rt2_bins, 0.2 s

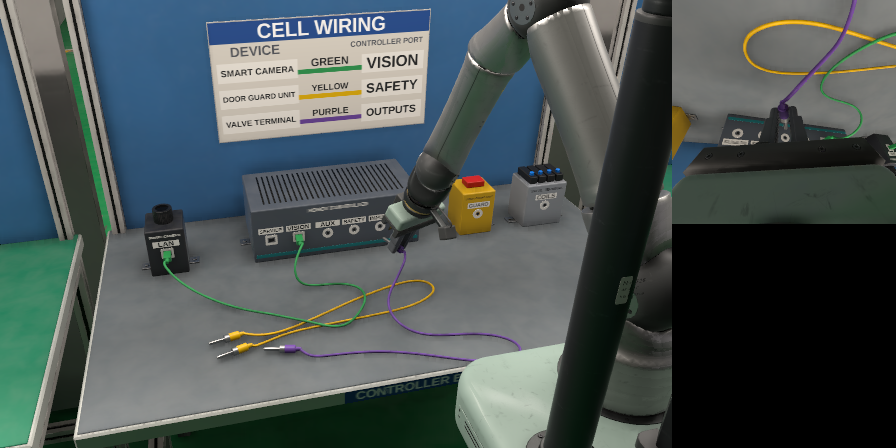R 515 169 895, 39 17 -91, -38 92 1, 14. Base. Camera -516 529 1558, 85 -19 -49, -23 -97 -1

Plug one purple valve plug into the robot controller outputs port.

0 146 103 128 127 127 89 255 128 128 128
